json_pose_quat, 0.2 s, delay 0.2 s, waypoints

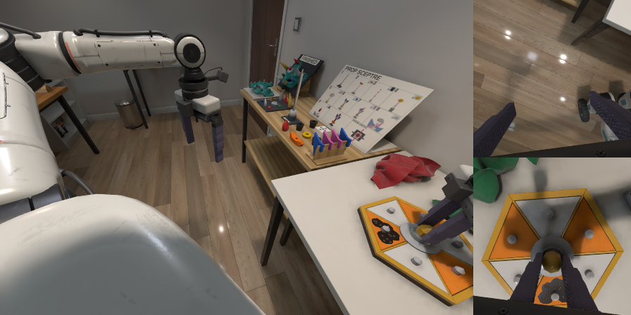R 606 -155 58, 0 0 -100, -96 -27 0, 33. L 377 420 152, 0 0 -100, 0 -100 0, 128. Base. Camera 132 58 469, 56 52 -64, 68 -74 0
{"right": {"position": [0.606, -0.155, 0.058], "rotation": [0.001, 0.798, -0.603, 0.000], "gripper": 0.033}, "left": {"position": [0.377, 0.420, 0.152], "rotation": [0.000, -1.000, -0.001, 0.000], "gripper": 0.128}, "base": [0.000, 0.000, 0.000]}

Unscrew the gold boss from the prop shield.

{"right": {"position": [0.606, -0.155, 0.057], "rotation": [0.000, 0.974, -0.226, 0.000], "gripper": 0.000}, "left": {"position": [0.376, 0.421, 0.152]}}
